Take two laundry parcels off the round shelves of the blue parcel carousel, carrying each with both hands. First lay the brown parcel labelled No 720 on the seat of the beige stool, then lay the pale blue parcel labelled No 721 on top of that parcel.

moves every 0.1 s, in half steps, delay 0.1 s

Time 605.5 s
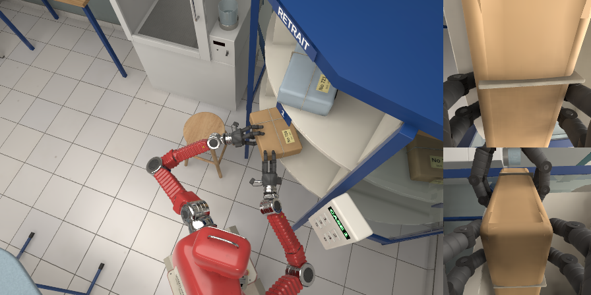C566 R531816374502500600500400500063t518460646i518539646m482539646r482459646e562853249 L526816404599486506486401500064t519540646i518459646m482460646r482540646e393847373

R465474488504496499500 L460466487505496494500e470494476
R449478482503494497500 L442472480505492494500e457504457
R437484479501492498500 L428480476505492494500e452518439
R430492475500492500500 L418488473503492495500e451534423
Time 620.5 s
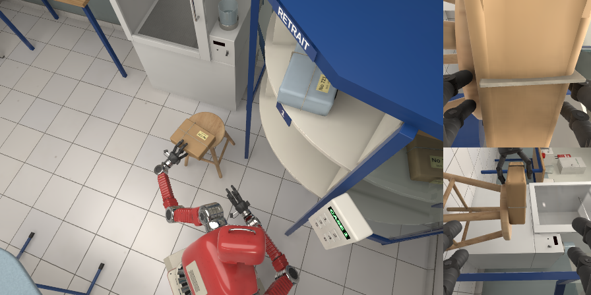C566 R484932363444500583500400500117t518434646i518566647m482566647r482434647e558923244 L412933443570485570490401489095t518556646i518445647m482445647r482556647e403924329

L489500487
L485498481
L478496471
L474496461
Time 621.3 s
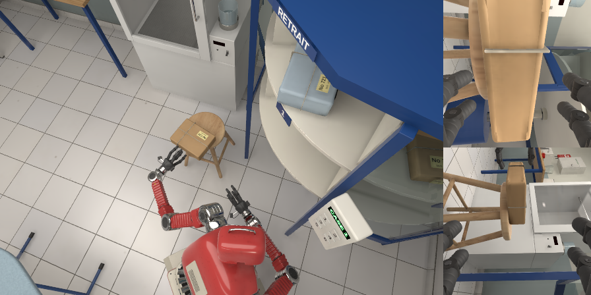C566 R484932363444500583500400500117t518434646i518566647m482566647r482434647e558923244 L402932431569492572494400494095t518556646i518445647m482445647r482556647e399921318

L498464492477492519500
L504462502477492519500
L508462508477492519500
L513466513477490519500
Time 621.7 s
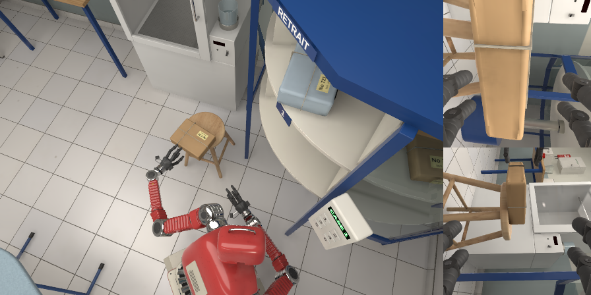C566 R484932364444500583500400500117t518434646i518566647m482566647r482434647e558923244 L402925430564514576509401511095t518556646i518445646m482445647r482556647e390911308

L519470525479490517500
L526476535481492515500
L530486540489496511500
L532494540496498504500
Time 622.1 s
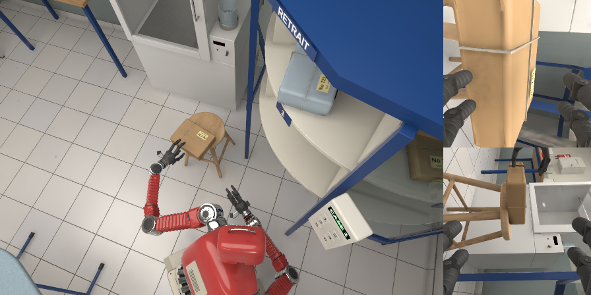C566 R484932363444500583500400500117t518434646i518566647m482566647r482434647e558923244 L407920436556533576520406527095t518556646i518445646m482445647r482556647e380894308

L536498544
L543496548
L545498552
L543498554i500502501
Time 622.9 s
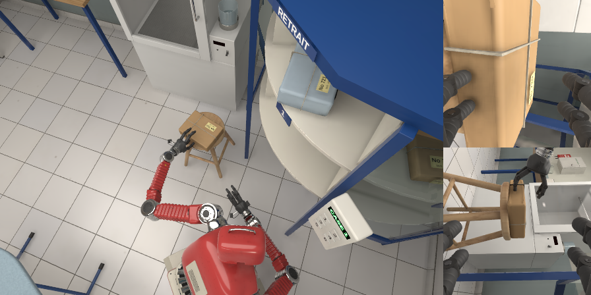C566 R484932363444500583500400500117t518434646i518566647m482566647r482434647e558923244 L422920454555534576520406528096t518556646i518443647m482443646r482556647e378889328

L511498511i500502500
Li500502500
hold
hold
L495492490506502498500i500502500
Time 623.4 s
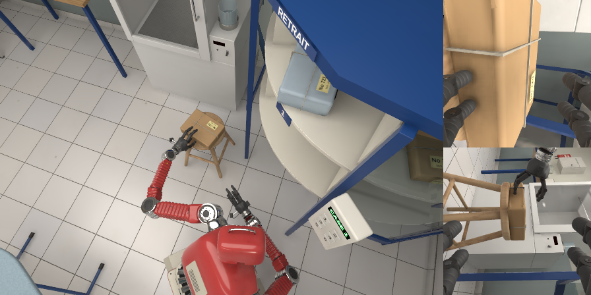C566 R484932363444500583500400500117t518434646i518566647m482566647r482434647e558923244 L424920456555534576520406528095t518556646i518444647m482444647r482556647e379888331

L495488478510504493500m500502500
L498482466518504491500i500501500m500501500
L506474458521506489500i500499500m500499500
L515466451525508485500
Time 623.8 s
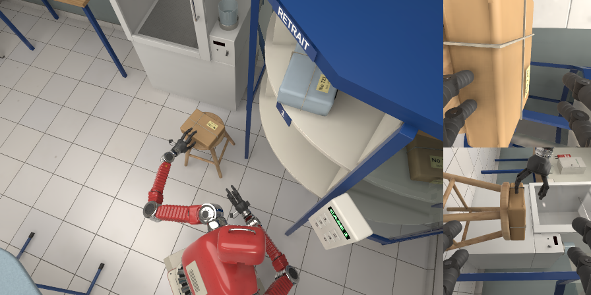C566 R484932364444500583500400500117t518434646i518566647m482566647r482434647e558923244 L424918452558527577518404521094t518556646i518446647m482446647r482556647e381895325

L523462449529510484500
L529460446529510484500
L535456444529510482500
L539454446529510482500
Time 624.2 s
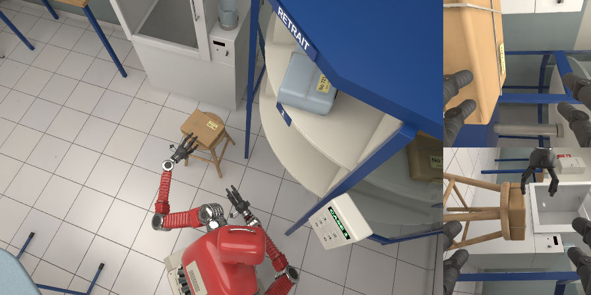C566 R484932364444500583500400500117t518434646i518566647m482566647r482434647e558923244 L429910441565505576507400500095t518556646i518445647m482445647r482556647e390911314

L543452444531510482500
L547450443531510482500
L549450443529510484500
L549448441529512484500
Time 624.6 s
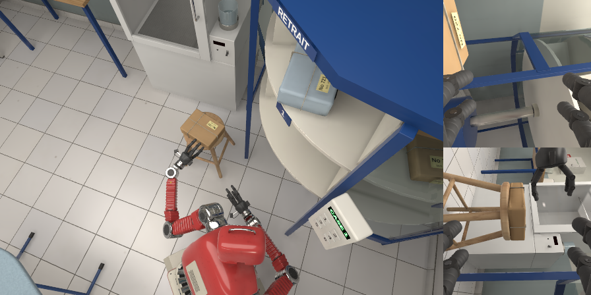C566 R484932364444500583500400500117t518434646i518566647m482566647r482434647e558923244 L438899428568480570494403478095t518556646i518445647m482445647r482556647e403925306

L549448441529510484500
L546456452525508485500
L534464464517508489500
L519478479510506493500
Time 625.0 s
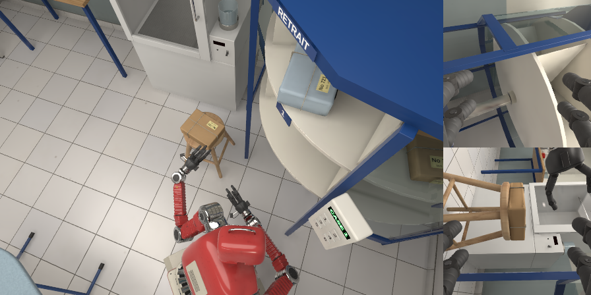C566 R484932363444500583500400500117t518434646i518566647m482566647r482434647e558923244 L449888416569459559481410460095t518556646i518445647m482445647r482556647e416933302

L506492492504502498500
hold
hold
hold
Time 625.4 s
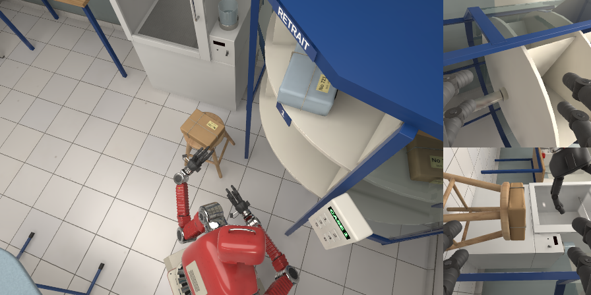C566 R484932363444500583500400500117t518434646i518566647m482566647r482434647e558923244 L451886413569454556478413456095t518556646i518445647m482445647r482556647e419935302

hold
hold
L500498500
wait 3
R500494498 L498494500
R500486500e500488500 L498488500e502494502
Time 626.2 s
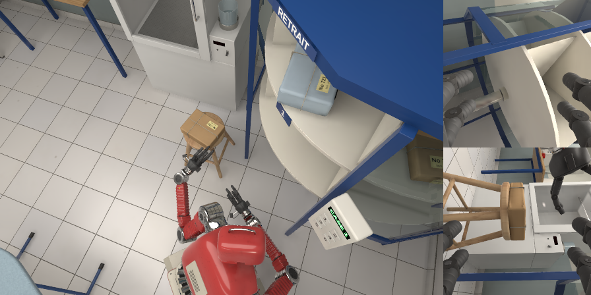C566 R484932364444500583500400500117t518434646i518566647m482566647r482434647e558923244 L451886413569454556478413456095t518556646i518445647m482445647r482556647e419935302

R500480500500500498500e498476500 L498480498e504488500
R498474500e496468500 L498474498502500498500e504482500
R498470498e496464498 L498470500e500476500
R500462500e496456498 L498462500e498470500
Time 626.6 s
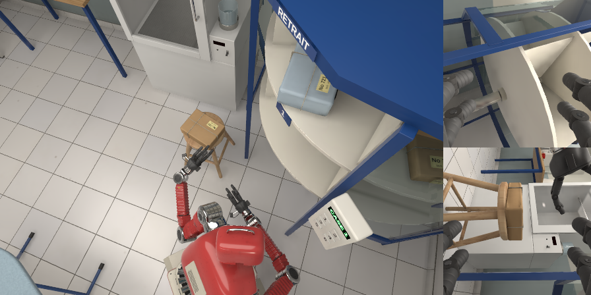C566 R484928363444500583499400500117t518434646i518566647m482566647r482434647e558919244 L451882413569454555477413456095t518556646i518445647m482445647r482556647e419933302

R500456500e494450498 L498456498e496466500
R500450500e496446498 L500452498e496464500
R498444500e496444498 L500446500e492462502
R500448500e496444498 L498448500e492460502
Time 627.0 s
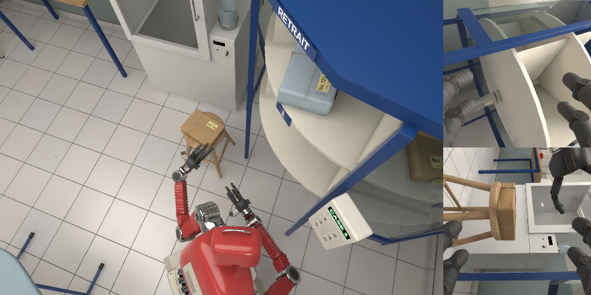C566 R484919364444500583499400500117t518434646i518566647m482566647r482434647e557908244 L451873413569453555477413455095t518556646i518445647m482445647r482556647e419926303

R500452500e494446498 L498452498e494462500
R500456498e494448498 L500456498e496462500
R498458498e492450498 L500458500e496464500
R498458500e492450498 L498456500e496464500
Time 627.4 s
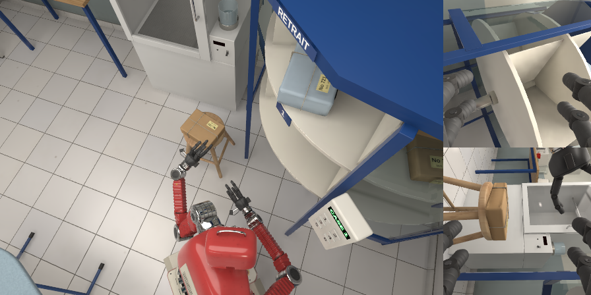C566 R484908363444500583499400500117t518434646i518566647m482566647r482434647e556896243 L451863413569453555477413455095t518556646i518445647m482445647r482556647e417917303

R498456500e492448498 L498456500e496464500
R500454500e494448498 L498456500e496462500
R500456500500500498500e492448498 L498458500e496462500
R498458498e492448498 L498456500e496462498
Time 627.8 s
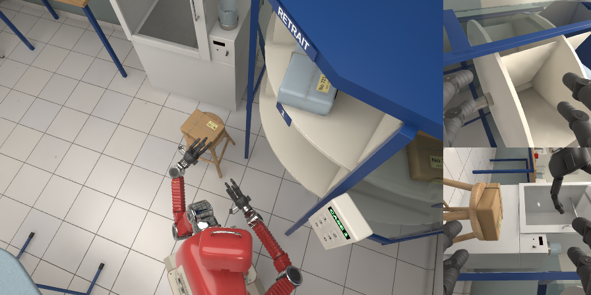C566 R484899364444500583499400500117t518434646i518566647m482566647r482434647e554885243 L451854413569453555477413455095t518556646i518445647m482445647r482556647e416909304

R498458498e492448498 L500456498e496462498
R500458500e492450498 L500458498e498462498
R500456500e492450498 L500456500e496462500
R500454500e492450498 L498454500e496460500
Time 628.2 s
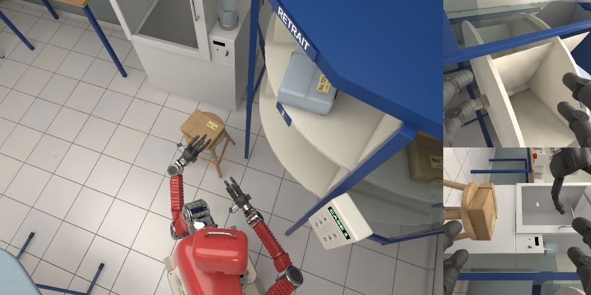C566 R484891363444501583498400500117t518434646i518566647m482566647r482434647e553874243 L451845413569453555477413455095t518556646i518445647m482445647r482556647e415901304

R498456500e490450499 L498456498e496460498
R498456500e492450498 L500456500e496460498
R500456498e492450498 L500456500e496460500
R500454498e494448498 L498454500e496460500
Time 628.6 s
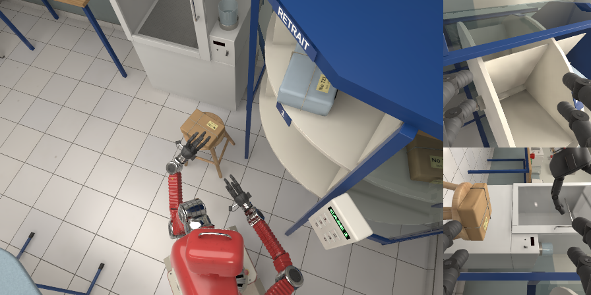C566 R483881364444501583498400500117t518434646i518566647m482566647r482434647e551863242 L451836413569453555477413456095t518556646i518445647m482445647r482556647e414892304

R500454500e492450498 L498454500e496460500
R498456500e490452499 L500456500e496460498
R500456500e492452498 L500456498e496460498
R500456500e492452498 L498456498e498460498
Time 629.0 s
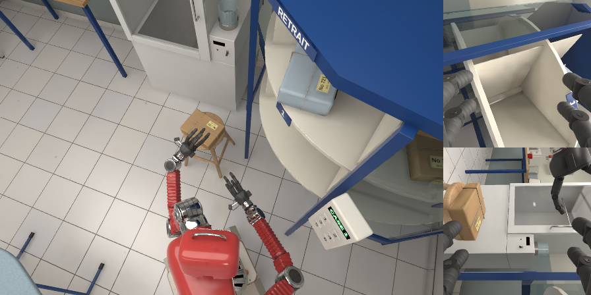C566 R484872364444501583498400500117t518434646i518566647m482566647r482434647e549852242 L451826413569453555477413456095t518556646i518445647m482445647r482556647e413883304

R500460498e492452498 L498458500e498460500
R498458498e492452498 L500458500e498460500
R498454500500500502500e492452498 L500454500e496460500
R500454500e492454498 L500454500e494460500
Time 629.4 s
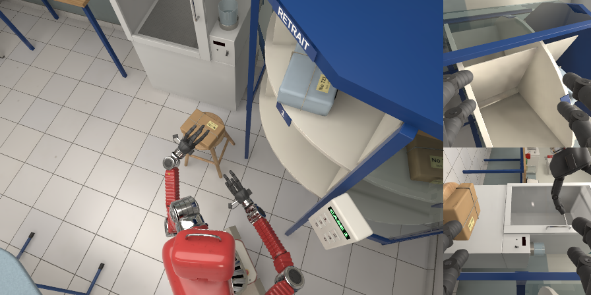C566 R484863363444501583498400500117t518434646i518566647m482566647r482434647e547841241 L451818413569453555477413455095t518556646i518445647m482445647r482556647e413875304

R500458500e492454498 L500458500e498460498
R500456500e492454498 L500458498e498460498
R498458500e492454498 L500458498e498460498
R498456500e492454498 L498454500e496460500
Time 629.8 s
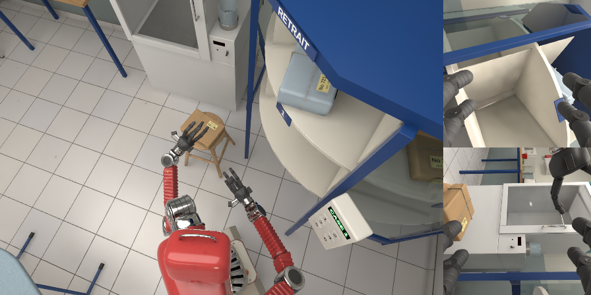C566 R484854363444500583499400500117t518434646i518566647m482566647r482434647e546831241 L451809413569453555477413456095t518556646i518445647m482445647r482556647e412866304

R498456498e494454498 L498454500e496458500
R500456498e494456498 L500458500e498460498
R500458500e492456498 L500458500e498460498
R500458500e492456498 L500458500e498460498
